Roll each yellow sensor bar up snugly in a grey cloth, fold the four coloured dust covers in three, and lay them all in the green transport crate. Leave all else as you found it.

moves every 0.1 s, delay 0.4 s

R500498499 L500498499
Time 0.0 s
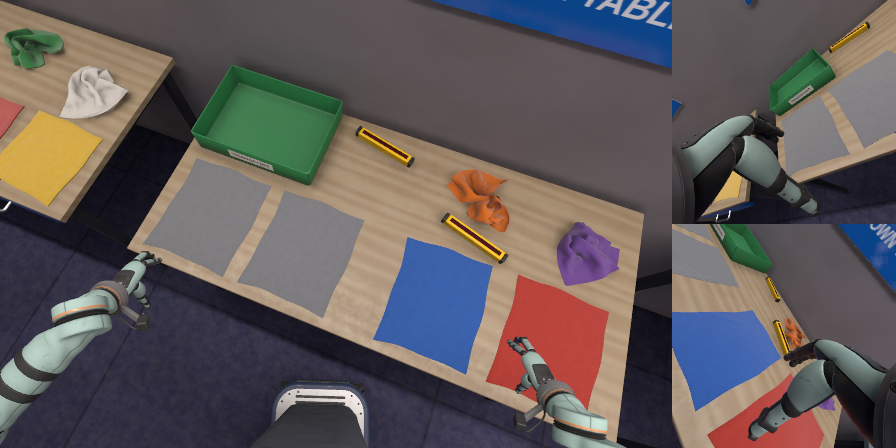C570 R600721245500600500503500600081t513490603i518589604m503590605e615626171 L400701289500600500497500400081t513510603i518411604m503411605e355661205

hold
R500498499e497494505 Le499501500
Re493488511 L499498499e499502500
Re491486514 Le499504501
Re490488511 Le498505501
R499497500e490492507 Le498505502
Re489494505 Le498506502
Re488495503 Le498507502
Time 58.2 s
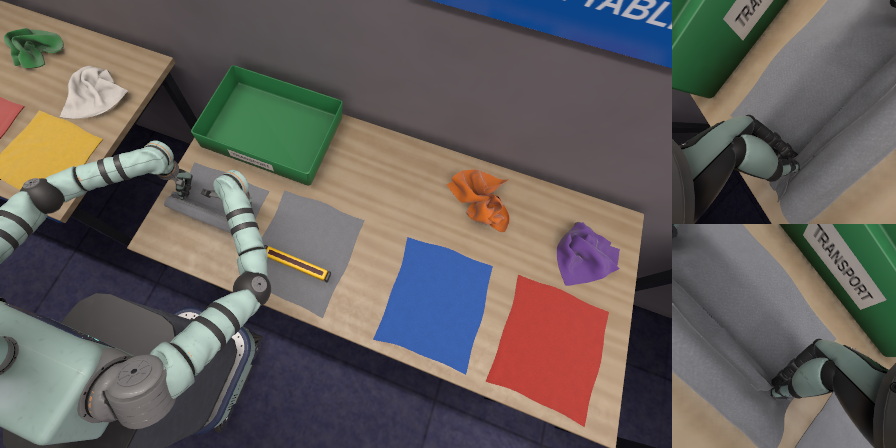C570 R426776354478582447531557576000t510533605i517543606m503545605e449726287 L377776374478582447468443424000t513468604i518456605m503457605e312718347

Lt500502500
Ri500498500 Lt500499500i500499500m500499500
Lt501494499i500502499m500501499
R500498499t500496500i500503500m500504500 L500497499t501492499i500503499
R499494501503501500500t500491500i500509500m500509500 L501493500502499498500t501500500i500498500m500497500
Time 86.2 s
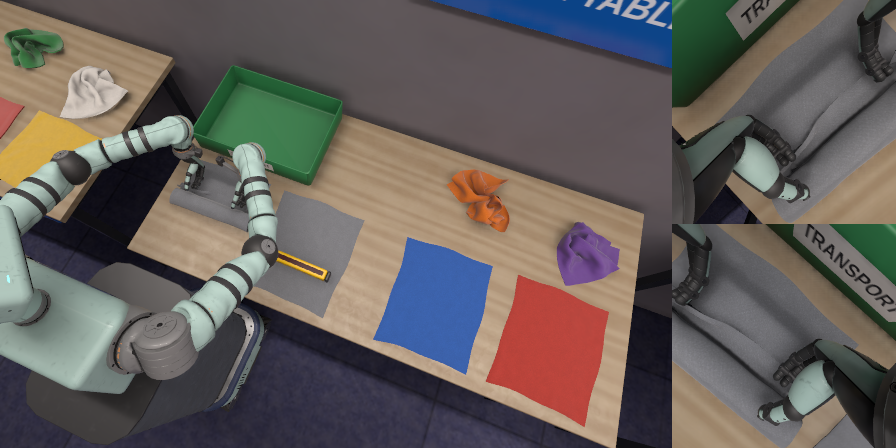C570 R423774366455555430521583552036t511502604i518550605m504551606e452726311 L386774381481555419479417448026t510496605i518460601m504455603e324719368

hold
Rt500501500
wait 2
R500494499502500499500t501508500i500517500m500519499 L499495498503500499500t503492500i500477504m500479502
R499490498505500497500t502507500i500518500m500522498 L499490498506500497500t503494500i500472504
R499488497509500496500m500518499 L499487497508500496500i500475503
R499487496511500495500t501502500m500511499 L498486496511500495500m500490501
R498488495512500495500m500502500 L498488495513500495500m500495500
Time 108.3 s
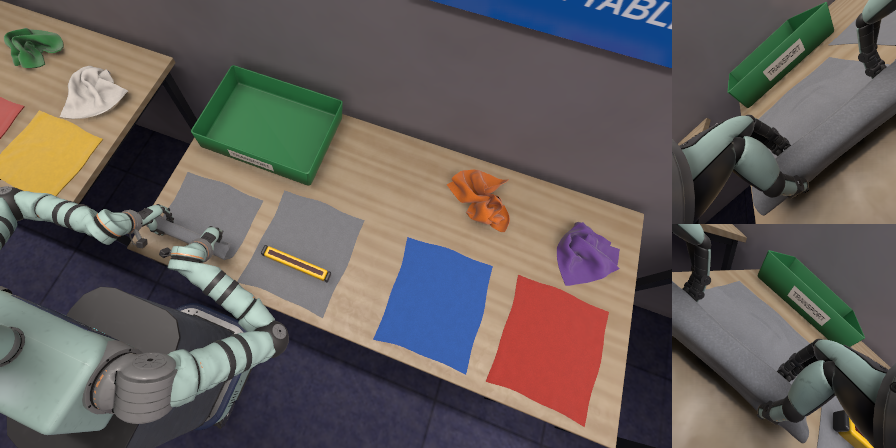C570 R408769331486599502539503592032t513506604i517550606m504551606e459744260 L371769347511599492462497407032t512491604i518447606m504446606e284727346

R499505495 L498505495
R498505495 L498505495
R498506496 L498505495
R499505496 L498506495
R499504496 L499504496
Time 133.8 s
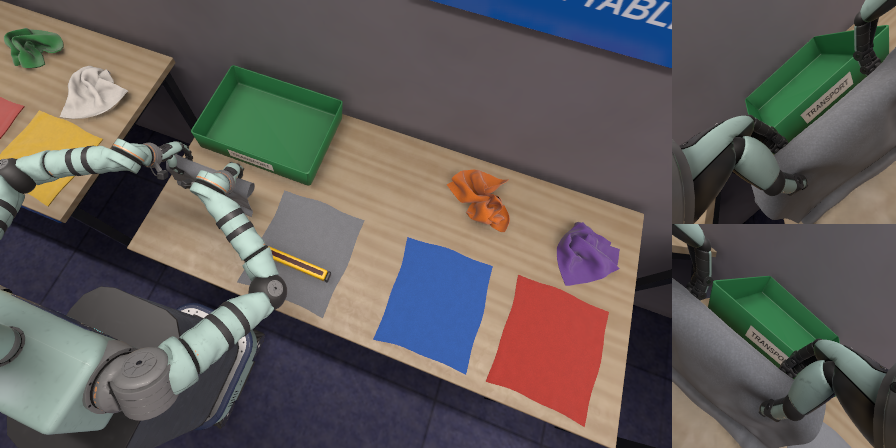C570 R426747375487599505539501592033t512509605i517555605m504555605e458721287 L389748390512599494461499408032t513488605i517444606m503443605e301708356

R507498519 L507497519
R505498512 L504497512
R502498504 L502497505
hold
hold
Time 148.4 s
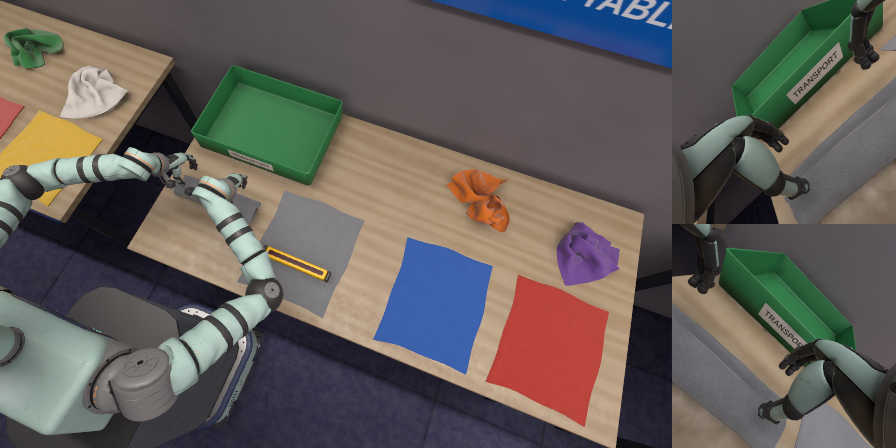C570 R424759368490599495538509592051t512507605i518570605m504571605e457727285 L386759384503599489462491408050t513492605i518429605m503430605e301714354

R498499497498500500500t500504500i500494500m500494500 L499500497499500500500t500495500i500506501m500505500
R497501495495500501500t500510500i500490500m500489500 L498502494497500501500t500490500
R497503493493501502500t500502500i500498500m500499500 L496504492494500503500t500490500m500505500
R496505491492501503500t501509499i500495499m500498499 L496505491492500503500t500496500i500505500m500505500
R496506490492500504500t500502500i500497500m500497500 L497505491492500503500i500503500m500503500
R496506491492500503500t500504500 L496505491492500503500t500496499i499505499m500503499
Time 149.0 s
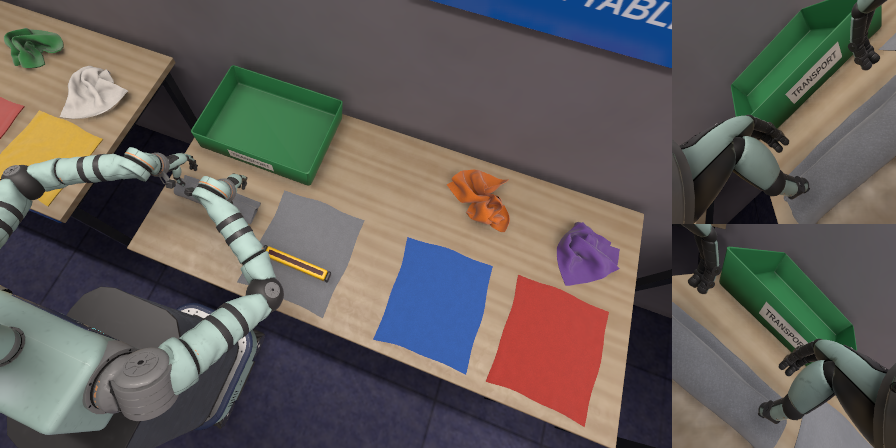C570 R424759367490599492538511592046t513509605i518568605m504568605e457727285 L386759383502599487462489408046t513490605i518432605m503432605e301714354

R497506491492500503500t499500500i500500501m500498500 L496506491493500503500t500498500i500503500m500502500
R497506492493500503500t500508498i500495499m500499499 L497507492493500503500t500495499i500505499m500502499
R497506493495500502500t500502500i500499500m500499500 L497506494494500502500t501490498i500508498m500504499
R498504495497500501500t501505499i500496499m500498500 L498504495496500502500t500501500i500499500m500501500
R499501497498500501500t501508499i500494499m500496500 Lt500503501i500497501
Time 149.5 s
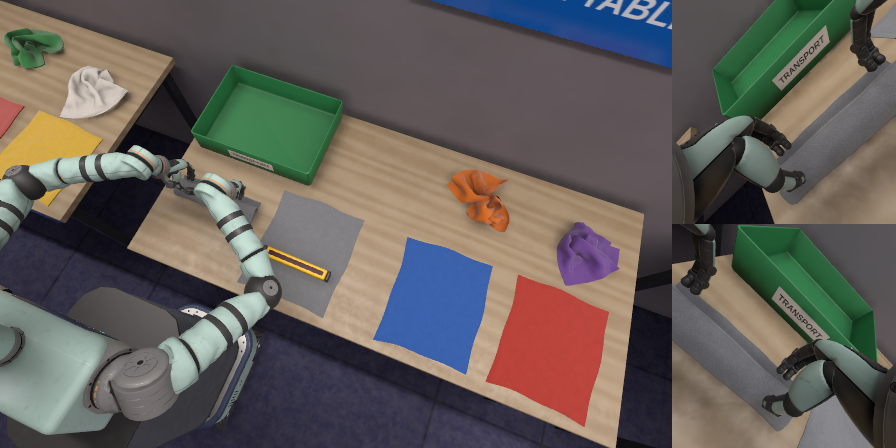C570 R422763362483596476537528588032t513516605i518561605m504561605e455727286 L383763378496596472463473411030t513481604i518439605m503438605e302714354

Rt500498500i500501500m500499500
L499498499
Lt500501500
hold
R499500499m500501500 L500500499
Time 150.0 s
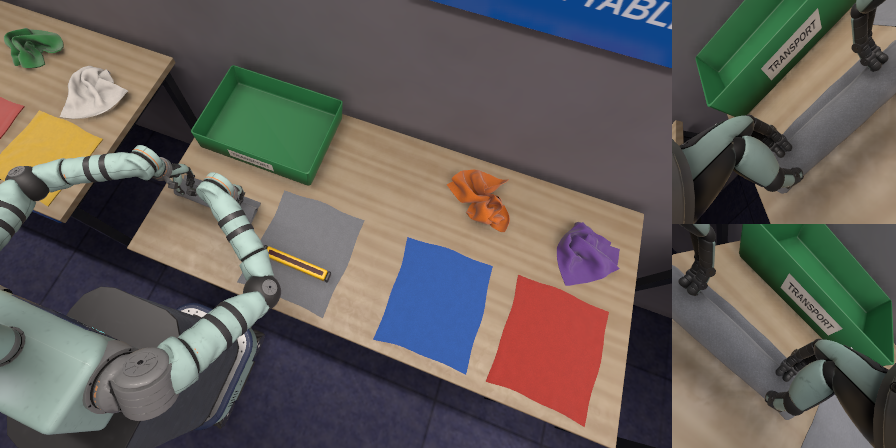C570 R421766360480594471537535586020t513524603i518555604m504558605e455727286 L383766376493594466464466413028t513481605i518440606m503440605e303715354

R499501499 L500501499
R500502499 L499502499
R500503499 L499503499
R500503500501500500500 L500503500
R500502501 L501502502500501500500
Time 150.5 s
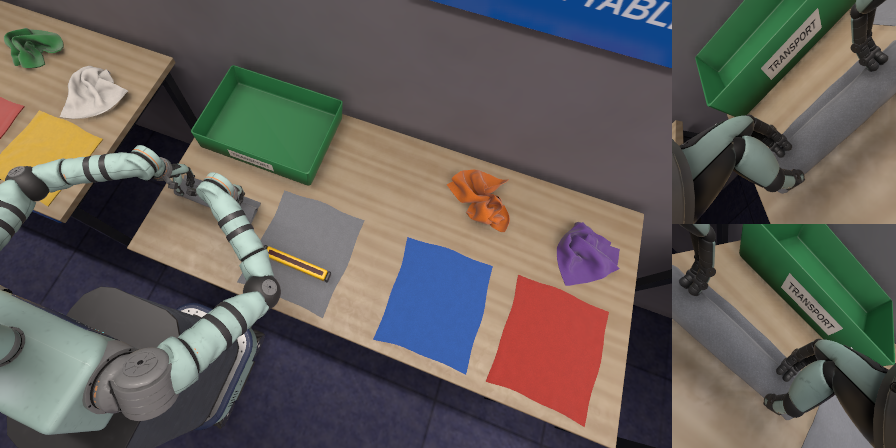C570 R421766360480594471537535586029t513518604i518560605m504560605e455727286 L383766376493594466464466413029t513482605i518440606m503440605e303715354

R501500502 L501500503
R502499504 L501499503
R502499504m500501501 L502500504i500499500
R502499504 L502500505
R502500504i500501501 L501500504m501499501
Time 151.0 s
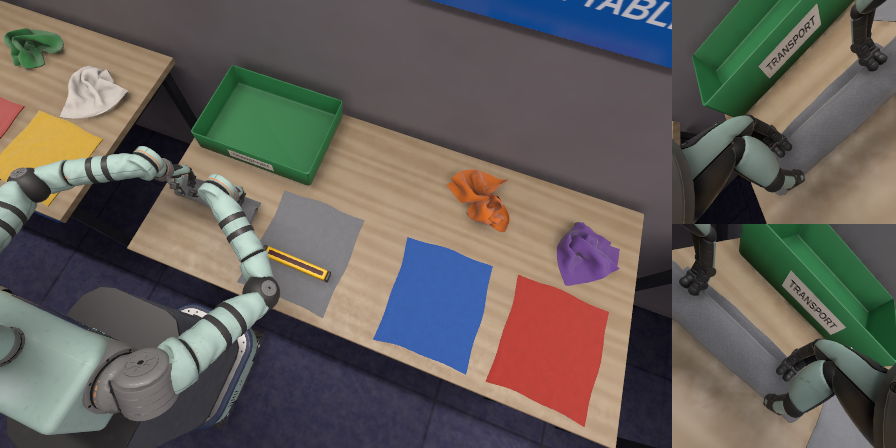C570 R421768361481594471537534587029t513518604i518559605m504560605e454728286 L383768377493594466463466414029t513482605i518441606m503440605e304716354

R501500504 L501500503
R501500504 L502499504
R501499504 L502499504
R501499503 L501500503
R502500503 L501500503
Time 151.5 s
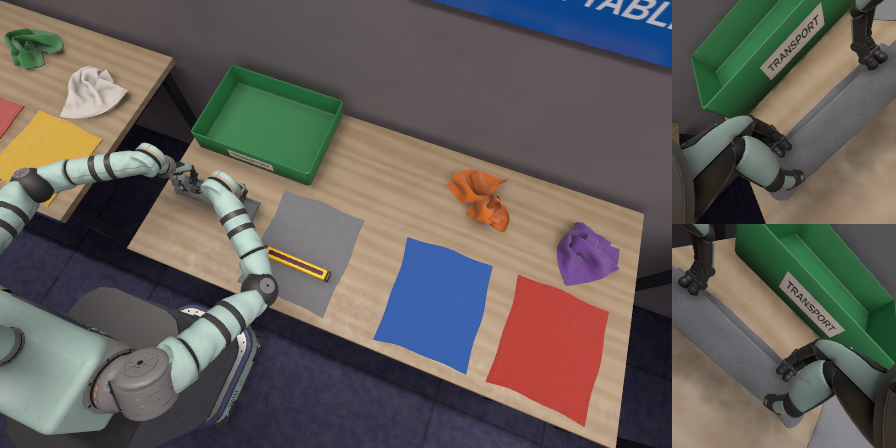C570 R422769364480594471537534587029t513518604i518560606m504560605e453728288 L384769380493594466463466414029t513482605i518440606m504440606e306716354

R502501503i500500499 L501500503
R502500503 L501500504
R501500504 L502501504
R501501504 L502501503
R501501503 L501500503
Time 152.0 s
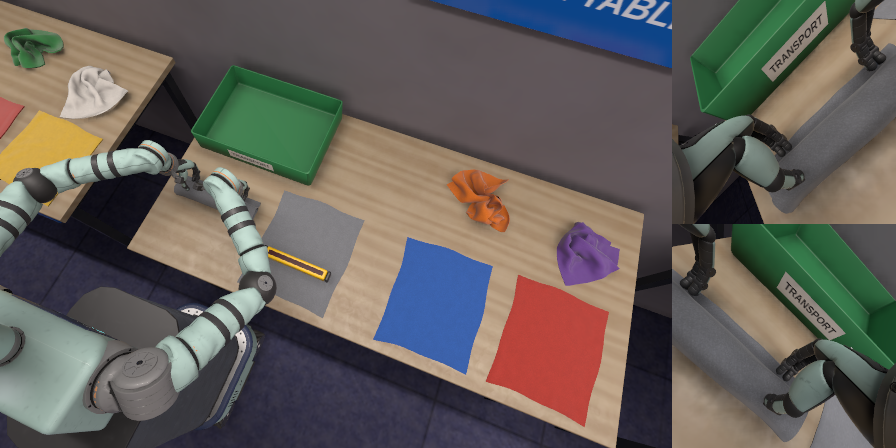C570 R424770366480594471536534587030t513518604i518560606m504560606e452727289 L385770382493594466463466414030t513482605i518440606m504439606e308716353

R501500503 L501500504
R501499503 L501500504
R502499504 L501500503
R502499504 L502499503
R502499503 L502498504
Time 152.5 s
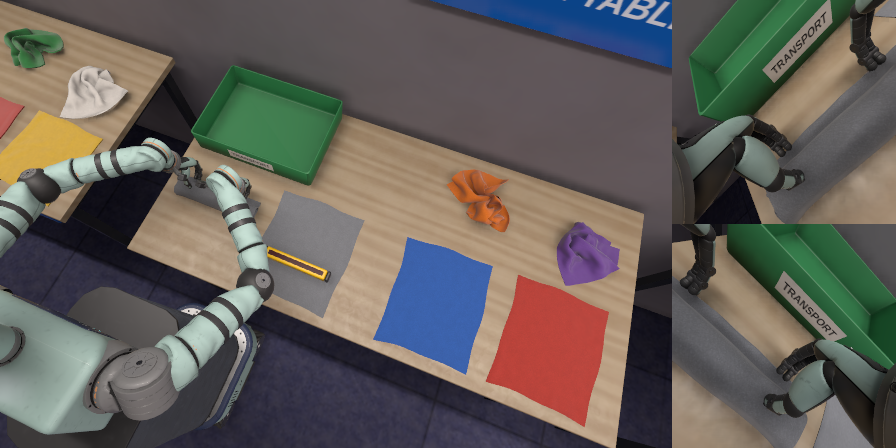C570 R424771369480594471536534587030t513518604i518560605m504560606e450727290 L386771385493594466463466414030t513482605i518440606m504439606e310716353

R501498503 L501498504
R501498504 L501498504
R502498504 L501498504
R502498504 L502498503
R501497504 L502498504
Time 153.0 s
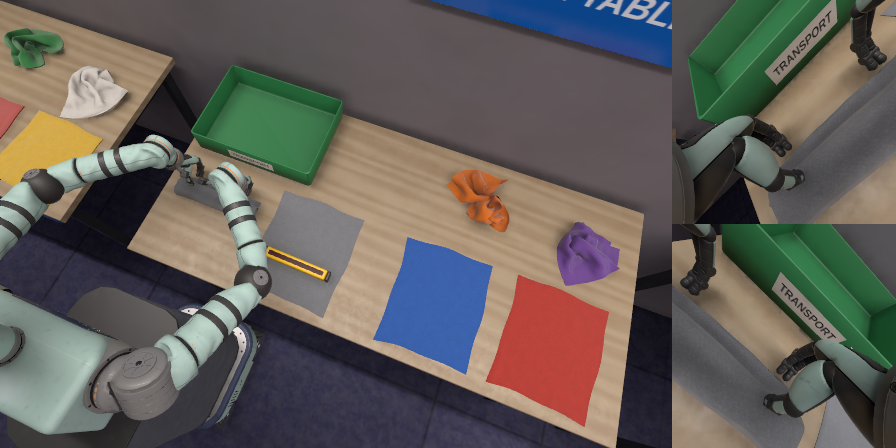C570 R426771371480594471536534587030t513518604i518560605m504560606e449726292 L387771387493594466463466414030t513482605i518440606m504439606e312716353

R501497503 L502497504
R502498503 L501497504
R502498504 L501498503
R501498503 L501498502
R500498501 L501498502
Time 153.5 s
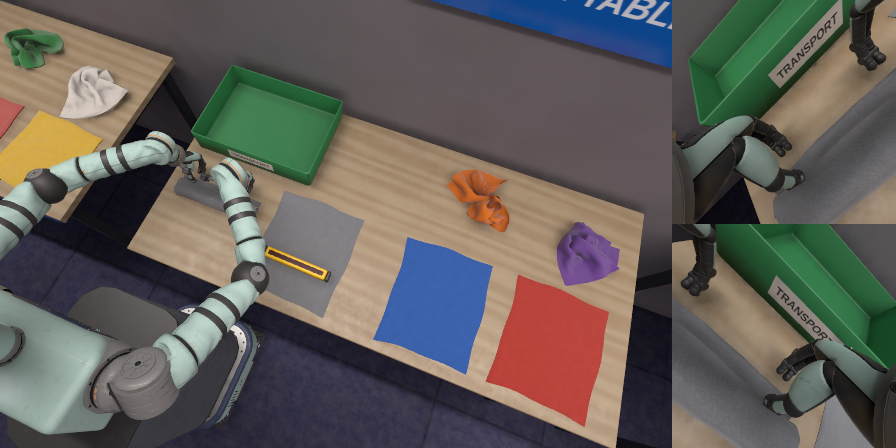C570 R427771374480594471537534587030t513518604i518560605m504560606e447724294 L389771390493594466463466414030t513482605i518440606m504439606e315715353

R500498500
hold
hold
hold
R499495497501499499500t500501500m500499499 L498494497502500499500t500497499i500503499m499502499
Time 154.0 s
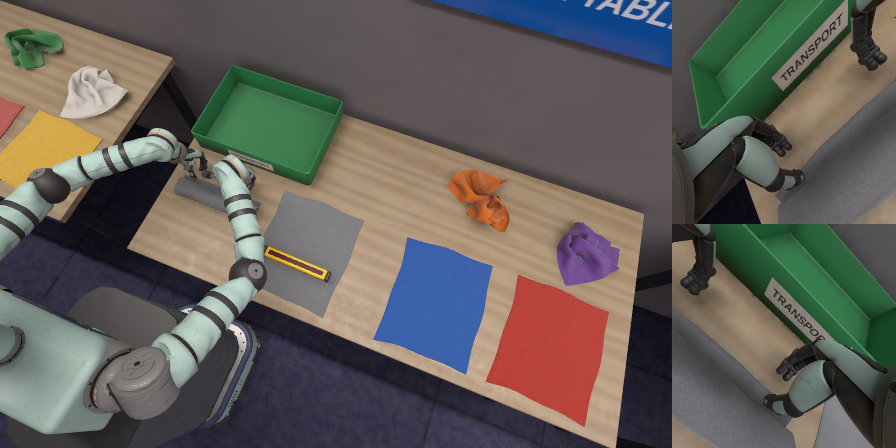C570 R428771376480594471537534587030t513518604i518560605m504560606e446723295 L389771392493594466463466414030t513482605i518440606m504439606e317715352

R498491495503499499500t501507499i500496499m500497499 L498490495503499498500t501492499i500505499m499503499
R497488493504500498500t500501500i500499500m500499500 L497488492504499498500t500498500i500502500m500502500
R497487490504500498500t501507499i500496500m500497500 L496488490504500499500t500495500i500503500m500502500
R495490488504500499500t500498501i500501501m500500501 L495490489504500499500t499503500i500498500m500500501
R495493487503500499500t500503500i500499500m500499500 L495493487503500498500t500503500i500498500m500499500
R494495485503500499500t499497501i500501500m500501500 L494495485503500499500m500499500
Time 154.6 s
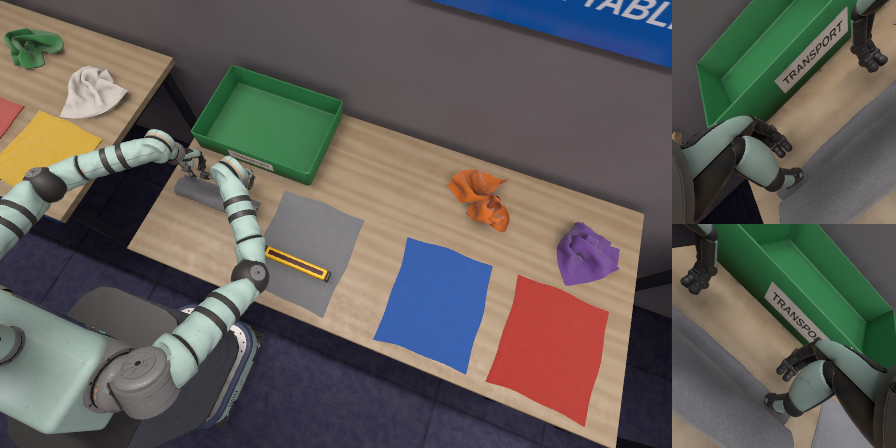C570 R427768375483595475537530588024t513522604i518558605m504558605e449724293 L389768391496595470463470412022t513477604i518443605m503442605e313714353

R494496484503500499500 L493496484502500499500e488498501
R493497484502500499500 L493497484502500499500
R493497484502500499500 L493497484502500499500
R494500484502500499500 L494500484502500499500
R494502486502500499500 L494503486502500499500
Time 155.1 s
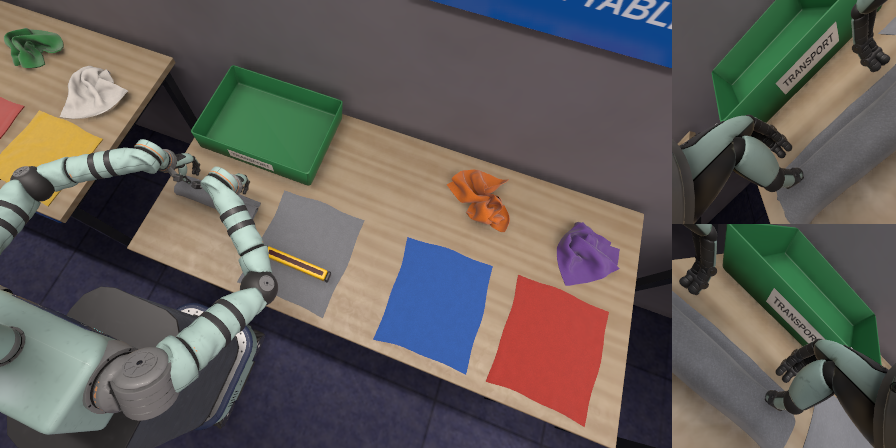C570 R425765369485597481537523590023t513522604i518558605m504558605e453726288 L386765385498597476463477410026t513480604i518442605m503441605e306715354

R495504489502500499500 L495504488502500499500
R497503492 L497503492
R498501495 L498501496
L499499498
hold
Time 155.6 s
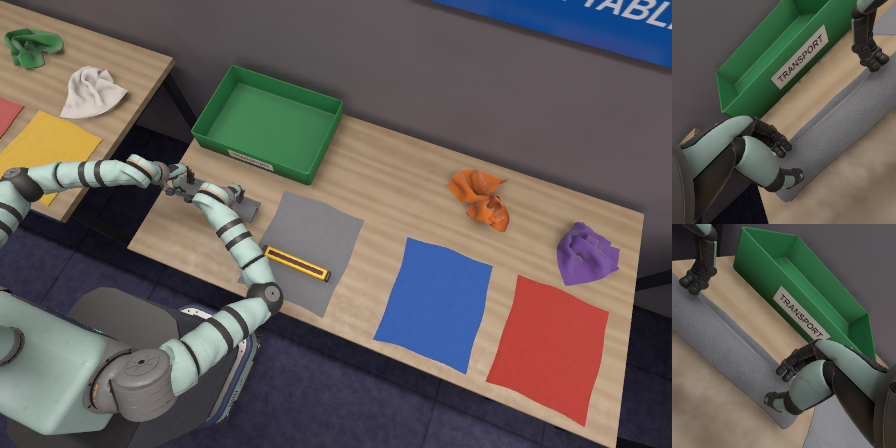C570 R421766361487598486538518591026t513520605i518558605m504559605e456730282 L383766376500598481462483409026t513480604i518441605m503441605e299716354

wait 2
R500500499 L500499499
R500501499 L500501499
R500502499 L499503499501501500500
R500503499501500500500 L499503499
R500503500 L500503500
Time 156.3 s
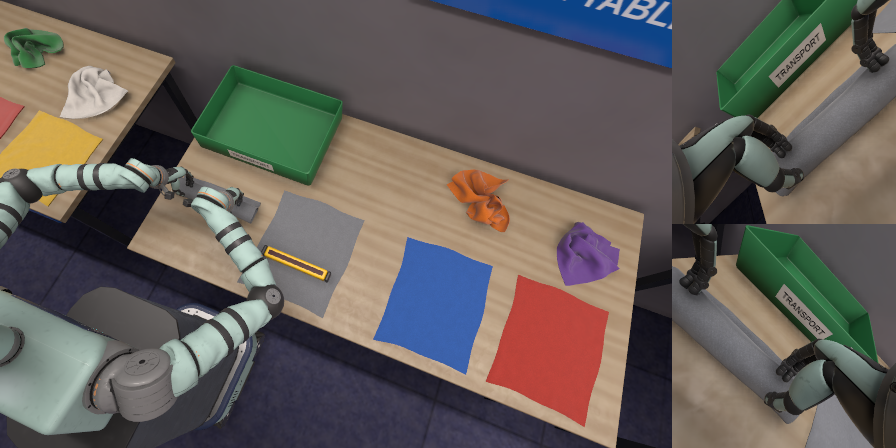C570 R421767360487598486538518591026t513520605i518558605m504559605e457731281 L382767376500598481462483409026t513480604i518441605m503441605e298716353

R500503501 L501502501
R501501502 L501501502
R502500503 L501500503
R502500504 L502500504
R502500504m500502501 L502500505
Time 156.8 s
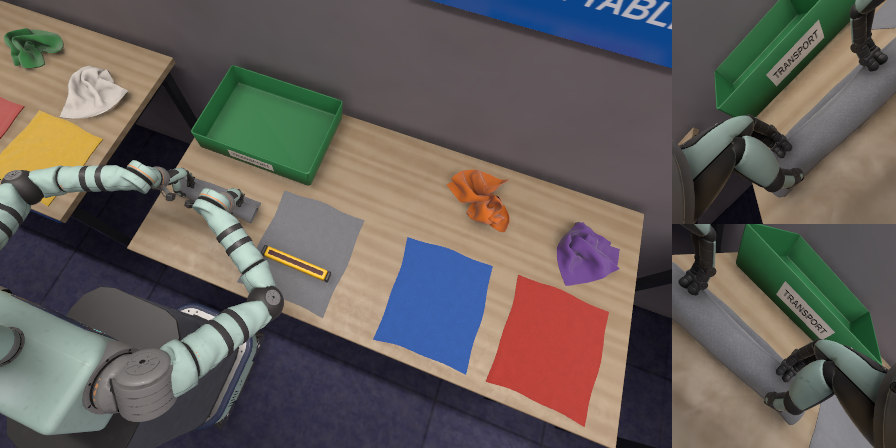C570 R421769360487598487538517591025t513520605i518558605m504558605e456732281 L383769376500598482462483409026t513480604i518441605m503442605e299718353

R502500504i500501501 L502500505m500498501
R502500504m500503502 L502500504
R502501504i500502501 L502500504m500497501
R502501504m499504502 L502501504
R502502504i500501500 L502501504
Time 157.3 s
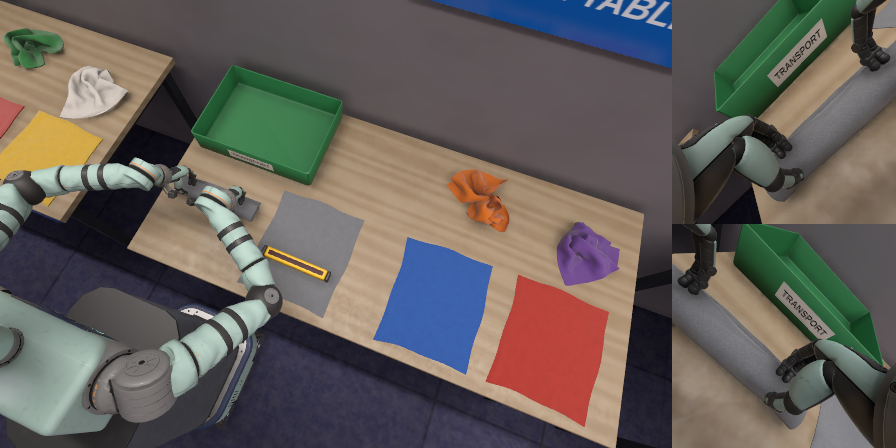C570 R422769362487598487538517591025t513520605i518558605m504557604e456731282 L384769379500598482462483409025t513480604i518442605m504443605e300718353

R501502504i500500499 L501501504
R501502503i500499499 L501501503m500498501
R501502503 L502501503m500499501
R502500503 L502500503
R502500503 L501499503t500495499i500503499m500502499
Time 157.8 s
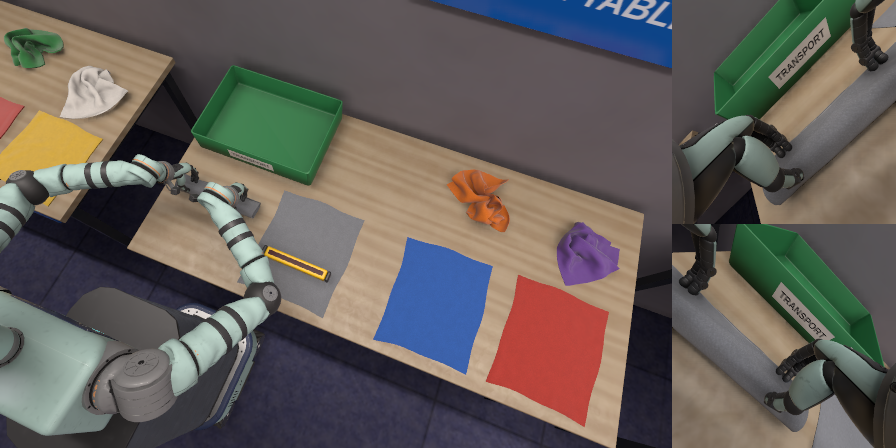C570 R423770365487598487538517591027t513520605i518559606m503560606e455731283 L385770381500598482462483409027t513480604i518441605m504440605e302718353

R502499504m501499499 L501499504t500492498i500505499m500504498
R502498504m501498499 L502499505t500493499
R501499503 L502499504
R500499502 L501499502m500501500
R500499501
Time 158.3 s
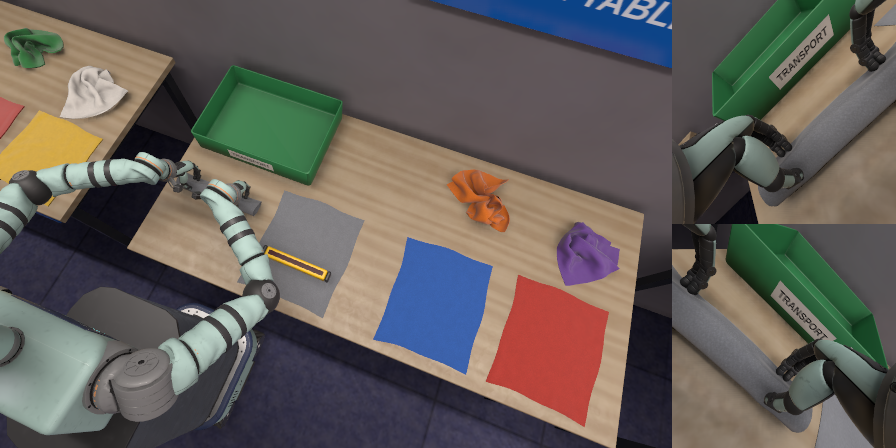C570 R424771368487598487538517591028t512520605i518559605m503561606e454730285 L386771384500598482462483409023t513478604i518443604m504441605e304718353

Lt500499500i500500501
Rt501501500 Lt500500501i500499501m500500501
Lt500501501
hold
Lm500501500
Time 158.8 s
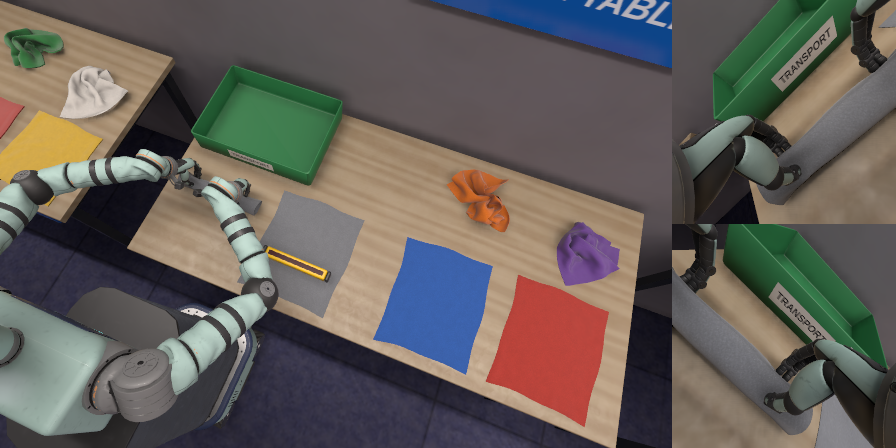C570 R425771369487598487538517591027t512520605i518559605m504559606e453730286 L386770385500598482462483409019t513475603i518445605m504443604e305717353

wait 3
R500499500t500501499 L500500500500500501500
R501499501 L500501501t500499500
R501499503 L500501502
R501498504500500501500t500502500 L500501503
R501498504t500503500i500499500m500498499 L501501503
R501499504t500507499i500496499m500497499 L501501503
R501499503t501510498i500494499m500496499 L501502504
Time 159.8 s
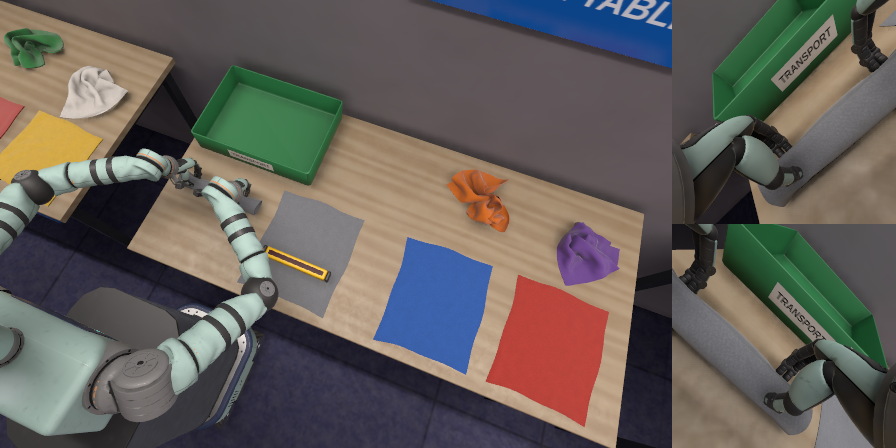C570 R425771369487598487538517591027t513520604i518559605m504559606e453729286 L387770386499598481462483409021t513478605i518445605m504444605e305717353

R502499503t501508498i500496499 L501502504
R502500504t501504499i500498500 L501502503
R502500504t500502500i500500501 L501502504
R502500504t500500501i500501501 L501502504
R502501504t500500501 L501502504
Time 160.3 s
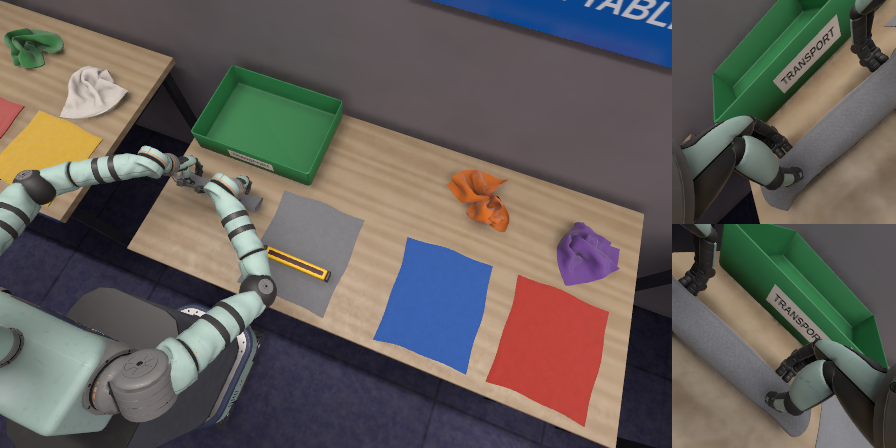C570 R426770372486598487537518591019t513524603i518555604m504556605e452728287 L388770388499598481462482409023t513479605i518445605m504444605e307717353

R502501504 L501502504
R502501504m500500501 L501503503
R501502503t500502500 L501503503
Rt500499500i500503500m500503501 L500503502
R501502500t500498500 Lt500499499i500497500m500497500
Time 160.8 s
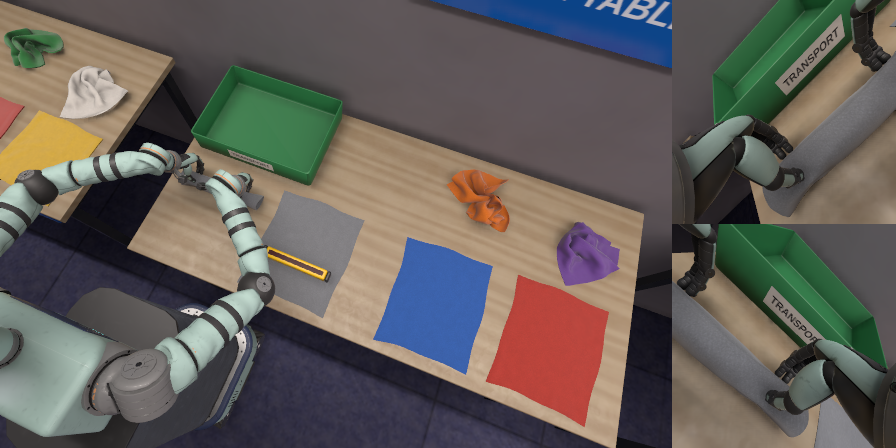C570 R427770374486598487537518591020t513522604i518555605m504555604e451727289 L388770390499598481462482409024t513480605i518445605m504444605e309716353

Ri500503500m500503500
R500502500 Lm500498500
L499502500
Rt500502500 Lt500495500
hold
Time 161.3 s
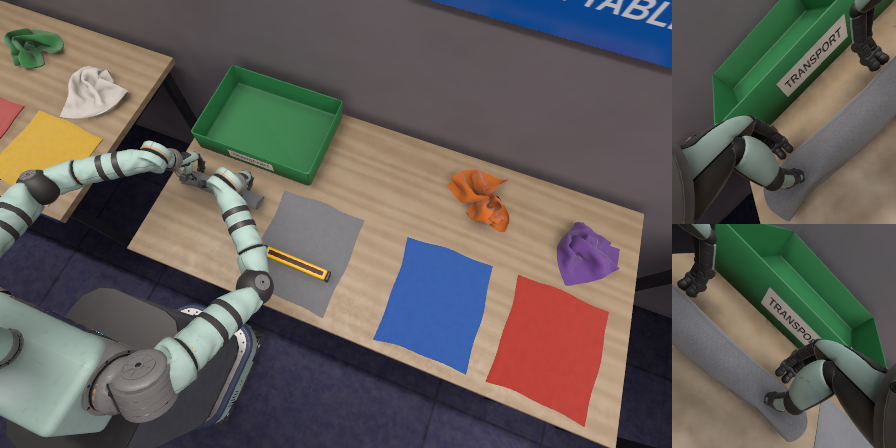C570 R427770375486598487537518591026t513519605i518557605m504558606e451727290 L389770391499598481462482409027t513482605i518443605m504443605e310716353

Rt500503500 Lt500494500
Lt500493499
Rt500503500 Lt500493499
R500500499t500503499 L499500500t500493499
R500497498500501499500t500503499 L499497499500499500500
R500494498t500503499 L500493499t500494499
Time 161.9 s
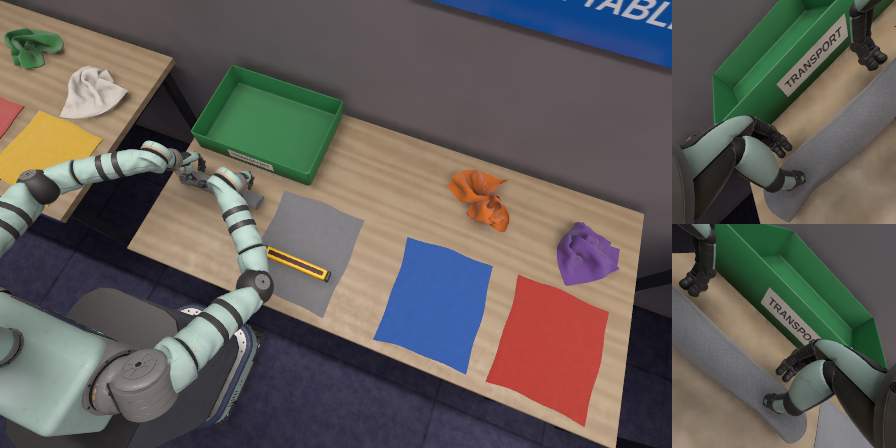C570 R427770375486598487537518591028t513518605i518558605m504559605e451727290 L389770391499598481462482409029t513482605i518442605m504441605e310716353

R499490498501500499500 L499490498501500499500
R499487496502500499500t500500501 L498487497503500499500t500501500
R499487495503500499500t500499501 L498487496503500499500t500504501
R498488496503500499500 L498488495502500499500
R498489496502500499500t500499500 L499488495502500499500
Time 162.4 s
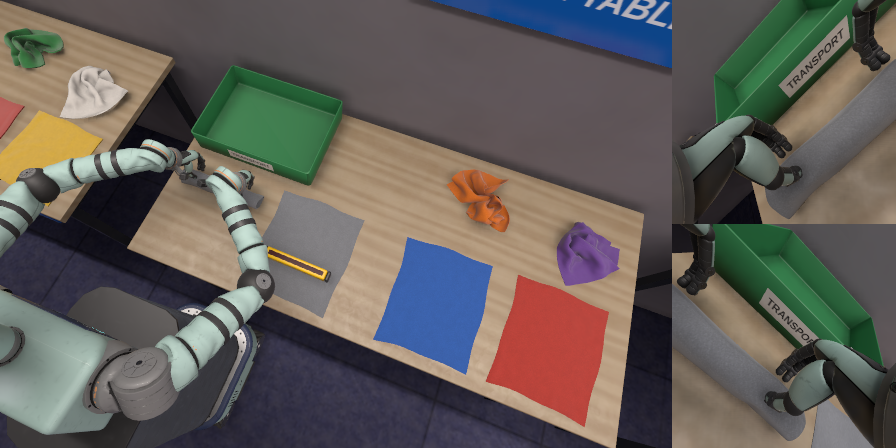C570 R427768375487598487538517591024t513522604i518558605m504559605e451727290 L389768391500598481462483409022t513475604i518442605m504441605e309715353

R498489495502500499500 L499489495503500499500t500502500
R498489494503500499500 L498489495503500499500
R498489493503500499500 L497489494502500499500
R497490493502500499500 L497490492502500499500
R497491494502500499500 L497492493502500499500
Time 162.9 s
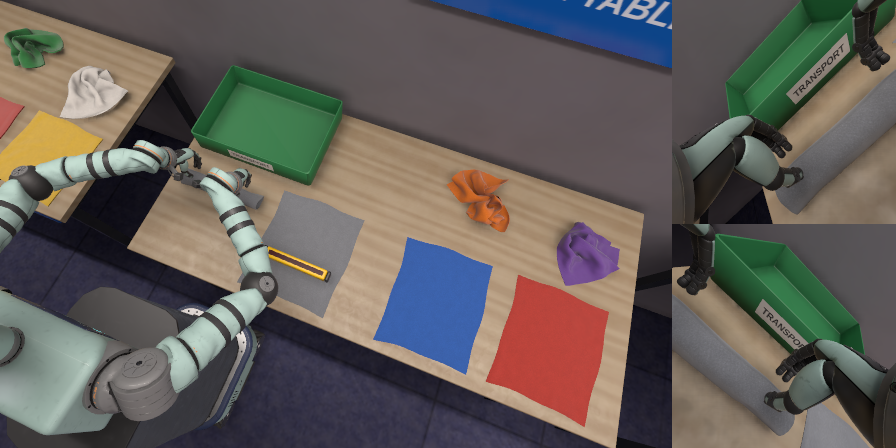C570 R427762374489599491539512591025t513521605i518558605m504559605e453726288 L388762390502599486462488408025t513479605i518442605m504441605e306714354

R498493495 L497494496
L499497497501500500500
R500499499500500500500 L500498498
R500499499
hold
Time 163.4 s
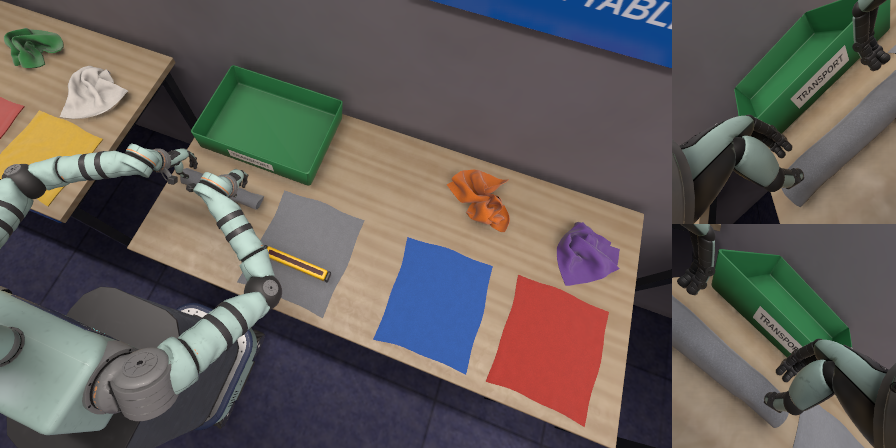C570 R426757371491600496539507592026t513520605i518558605m504559605e456726286 L387758387504599491462493408026t513480604i518442605m504441605e302713355

hold
B500497500
B500490500
B500480500
L503498497500500500500 B500469499
B499459499
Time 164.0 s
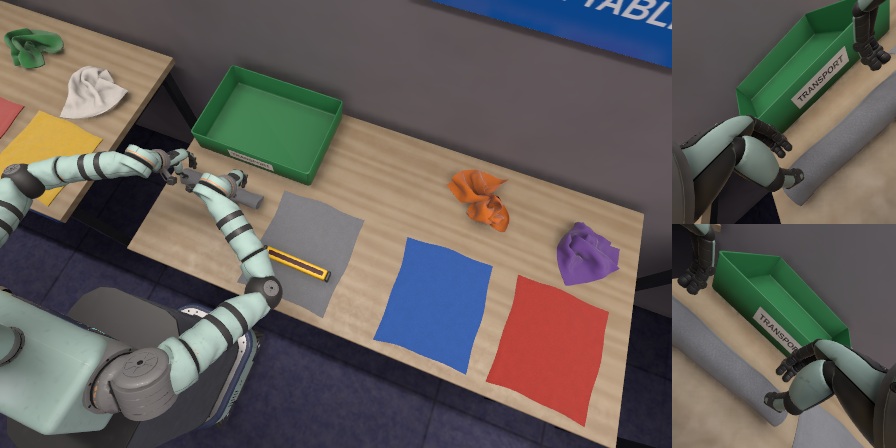C570 R426757370491600496539507592026t513520605i518558605m504559605e456726286 L387757387504600491462493408026t513480604i518442605m504441605e303713355

B499450499
R501498498 B500444499
B500439499
B500435499
B500435499
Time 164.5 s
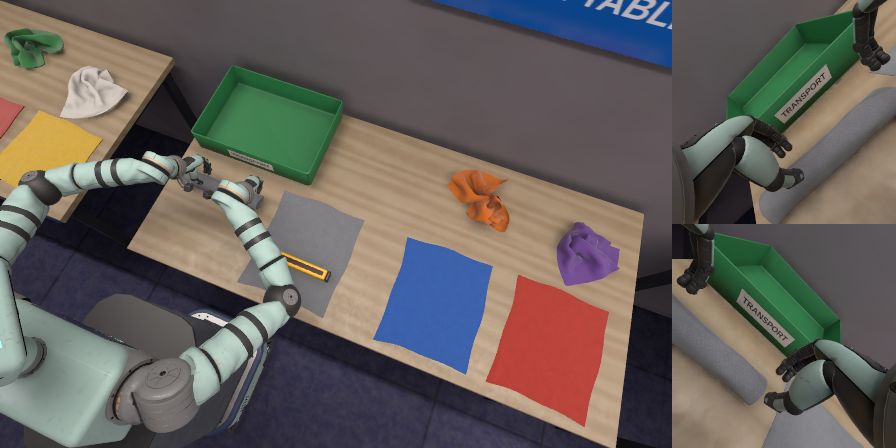C570 R443757363491600496539507592026t513520605i518558605m504559605e474726278 L405757379504600491462493408026t513480604i518442605m504441605e320713347

B499435498
B499437498
B500442499
L498499500 B500448499
B500456499
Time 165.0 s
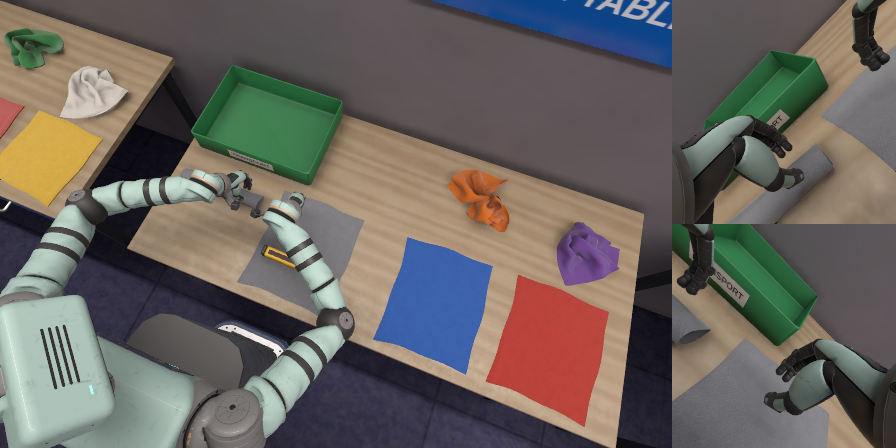C570 R473757350491600496539507592026t513520605i518558605m504559605e500726267 L435757367504600491461493408026t513480604i518442605m504441605e346713337

B500465499
B500474500
B500485500
hold
hold
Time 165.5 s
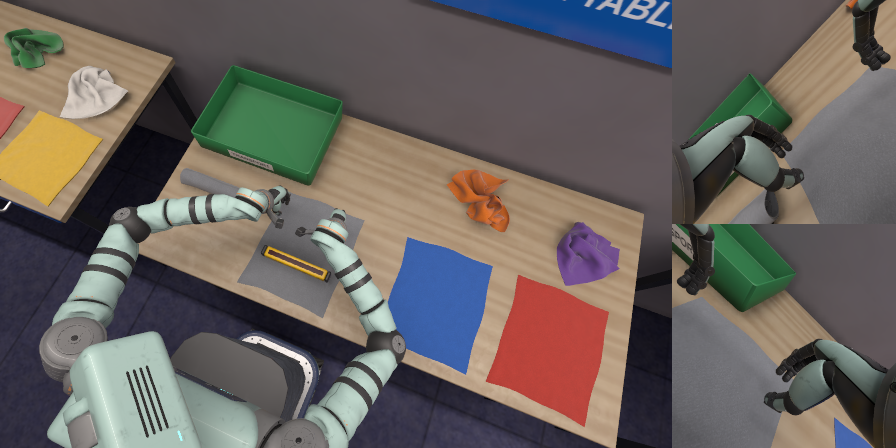C570 R501757339491599496540507591026t513520605i518558605m504559605e528726255 L462757355503600491461493408026t513480604i518442605m504441605e375713325

hold
hold
hold
hold
hold
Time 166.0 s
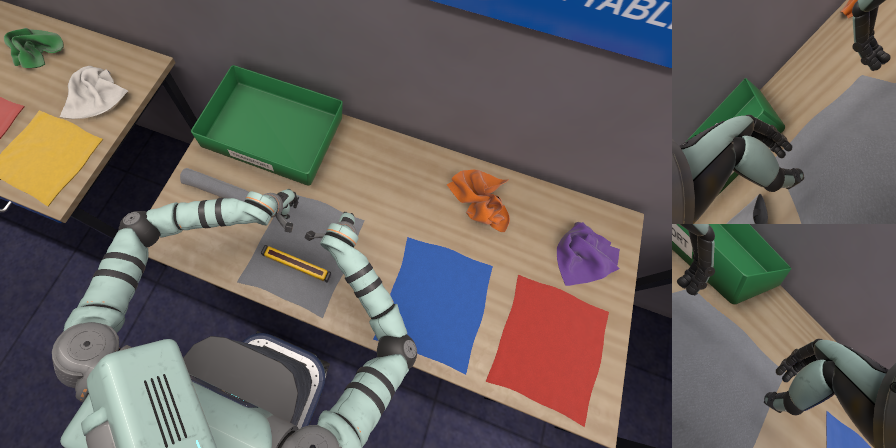C570 R505757337491600496540507591026t513520605i518558605m504559605e534726252 L466758353504600491461493408026t513480604i518442605m504441605e381713322

hold
R496499492501500499500t500502500i500499500m500498500 L493500493501500500500t500498500i500501500m500501500
R493501483501500498500t500504500i500498500 L487501485502500501500t500497500i500502500
R490503474501499497500t501508498i500495499m500497499 L481502478503500502500t501491498i500505499m500503499
R488504468501499496500t500502500i500499500m500499500 L477503472504500502500t500498500i500501500m500501500
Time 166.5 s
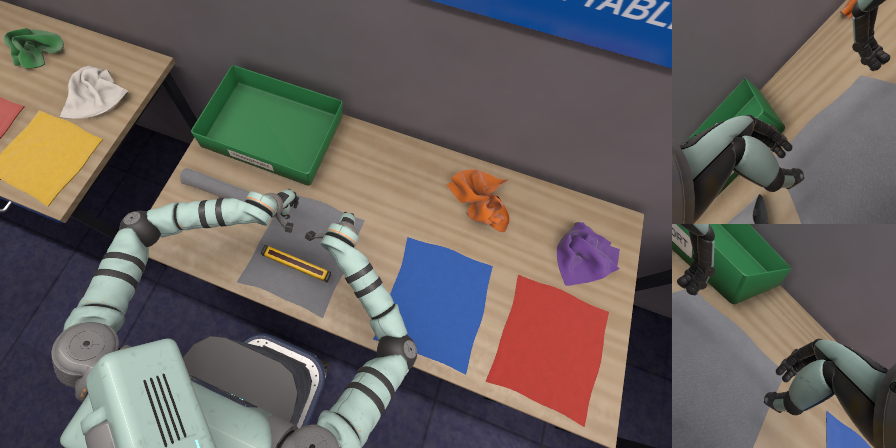C570 R505757337491600496540507591026t513520605i518558605m504559605e535726251 L467757353504600491461493408026t513480604i518442605m504441605e382713322

R487504465501500496500t500498500 L476504469504500501500t500494498i500504499m500502499
R486504465501500496500 L476505468503500501500t499504501i500498501m500500501
R485505465501499497500 L478505468502500502500
R486505465 L480505467
R486505464 L482505465500500501500
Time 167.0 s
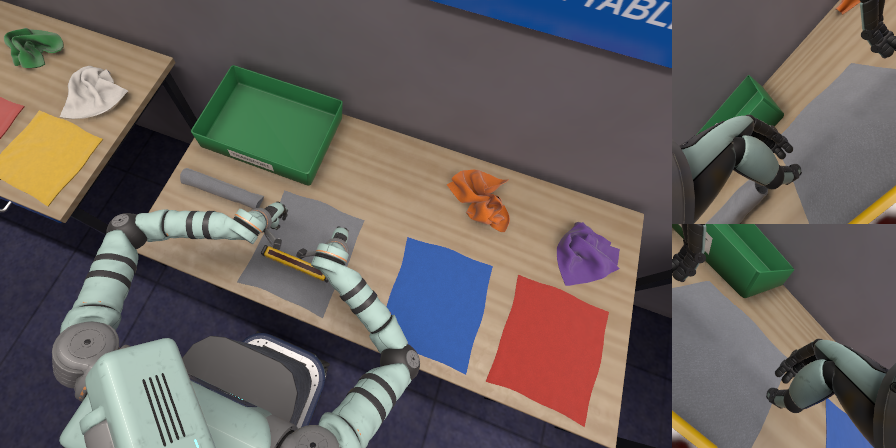C570 R501759325496600499539503592018t513525604i518555605m504556605e537730246 L458759343502600497461498408018t513475604i518445605m504443605e373715321

R485505462 L483504464
R484504461e498512485 L483504463e492506495
R484505462e497512485 L484505462e495508495
R486508467e495512485 L487507466e497512493
R488511472e495511485 L490510472e498513492
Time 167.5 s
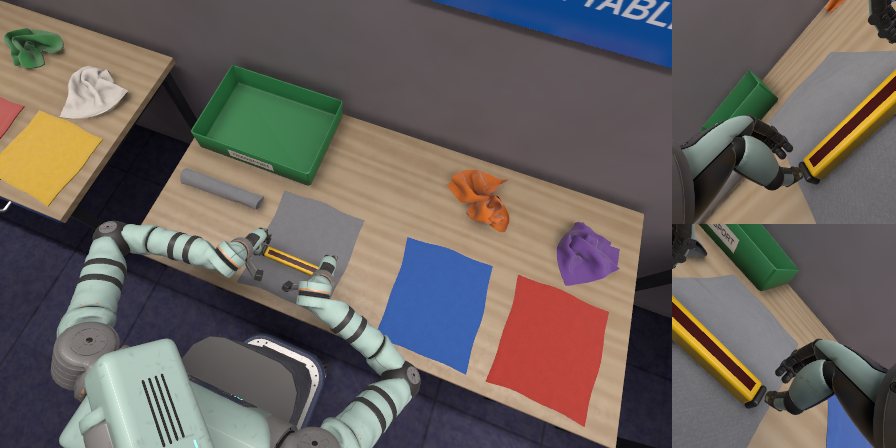C570 R492763303500600501539499592022t513522604i518557605m504556605e538739234 L445763323501600500461500408022t512478604i518443606m504443606e362720317

R492515481e497508488 L493515480e498513492
R495516489e499505491 L495517488e498511493
R498510494e500502496 L498510495
Re500500499 L499502498
R499499499
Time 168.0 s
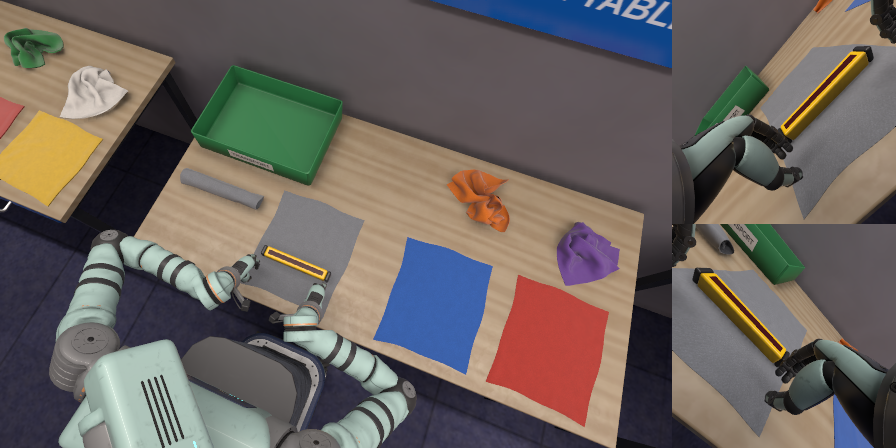C570 R485768287500600500539500592022t513522604i518557605m504556605e536745225 L439769307500600500461500408023t512478604i518443606m504443606e360726313

hold
R500499499 L500499499
R500501499 L500500499
R500502499 L500502499
R499504500 L500504500
R499506500500500499500 L500505499
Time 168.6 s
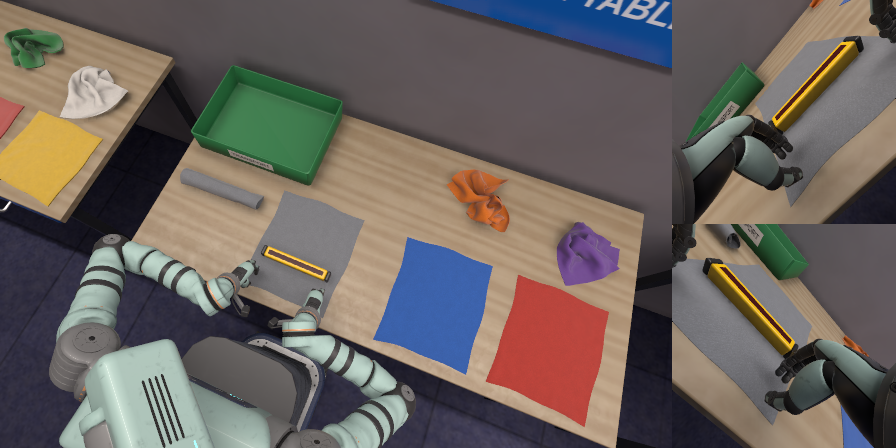C570 R485771286500600500539500592022t513522604i518557605m504556605e536746224 L438771306500600500461500408023t512478604i518443606m504443606e359727312

R499506499 L499506499
R499506499 L499506499
R500506499 L500506499
R500506499 L500506499
R500505499 L500505499
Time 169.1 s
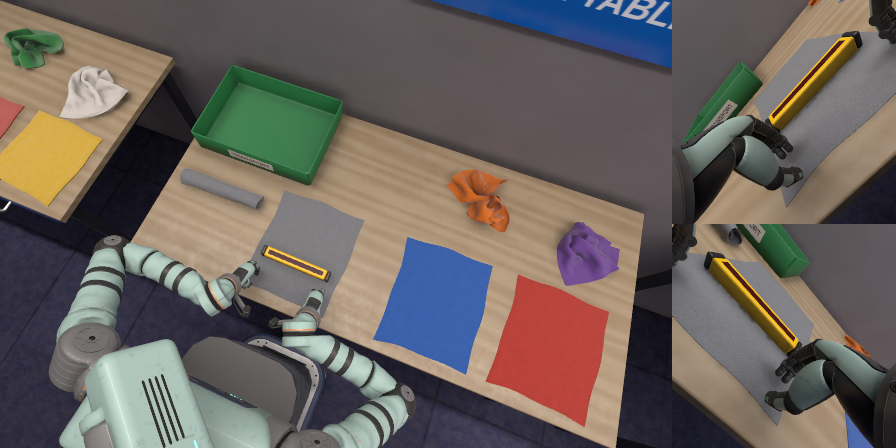C570 R485775286500600500539500592022t513522604i518557605m504556605e536746223 L438775306500600500461500408023t512478604i518443606m504443606e359729312

R499503499 L500503499
hold
Lt501500500
Rm500501500
R500501499
